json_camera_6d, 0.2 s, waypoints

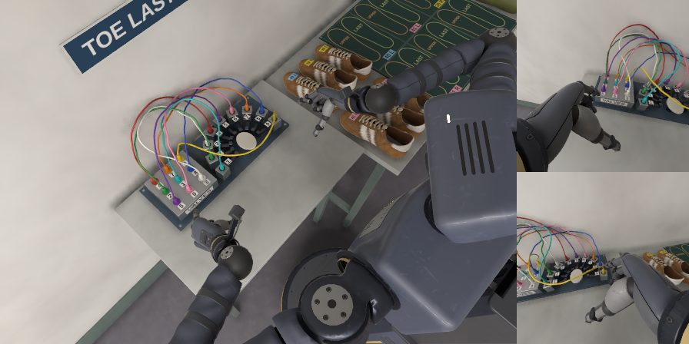R 144 -161 991, -56 54 63, -33 -84 43, 72, tips 15 -12 123, 15 106 123, 6 44 74, -10 40 66, -22 39 60. L -112 119 916, 18 -18 97, 97 19 -14, 72, tips 15 13 123, 15 -105 124, 7 -44 75, -10 -40 66, -21 -39 60. Base. Camera 1056, -3 -45 -89
{"right": {"position": [0.144, -0.161, 0.991], "rotation": [-0.763, -0.035, -0.645, -0.327, -0.840, 0.433], "gripper": 0.072, "thumb": [0.015, -0.012, 0.123], "index": [0.015, 0.106, 0.123], "middle": [0.006, 0.044, 0.074], "ring": [-0.010, 0.040, 0.066], "little": [-0.022, 0.039, 0.060]}, "left": {"position": [-0.112, 0.119, 0.916], "rotation": [0.161, -0.964, -0.214, 0.971, 0.194, -0.142], "gripper": 0.072, "thumb": [0.015, 0.013, 0.123], "index": [0.015, -0.105, 0.124], "middle": [0.007, -0.044, 0.075], "ring": [-0.010, -0.040, 0.066], "little": [-0.021, -0.039, 0.060]}, "base": [0.000, 0.000, 0.000]}

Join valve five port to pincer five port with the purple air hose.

{"done": true}
